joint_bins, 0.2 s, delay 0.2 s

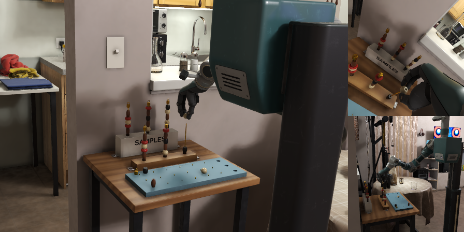R joints 31 31 -32 104 22 -78 33, 591 -143 184, 5 1 -100, 100 4 5, 14, tips 15 33 124, 24 62 124, 7 62 125, -10 41 60, -21 40 54. Torso joints 837. Base. Camera -636 639 574, 83 -49 -26, -50 -87 5

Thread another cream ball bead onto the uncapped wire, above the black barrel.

128 128 128 128 128 128 128 0 128 128 128 128 128 128 128 128 128 128 128 128 128 128 128 128 128 128 128
